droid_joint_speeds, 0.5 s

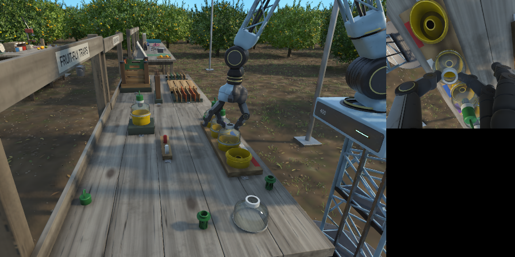R joints 13 23 -8 132 6 24 -3, 503 -169 132, 2 -2 -100, 92 -39 3, 33, tips 0 -31 175, 30 100 174, 0 25 176, -30 101 174. Torso joints 544. Base. Camera 757 779 518, -10 -92 -39, -100 10 1

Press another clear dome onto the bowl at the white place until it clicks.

[-0.01, -0.05, -0.01, 0.00, -0.01, 0.05, 0.01, 0.65, 0.000, -0.028, 0.002, 0.000, 0.037, -0.026, 0.000, 0.039, 0.004, 0.000, 0.040, -0.030, 0.000, 0.000, 0.000, 0.000]
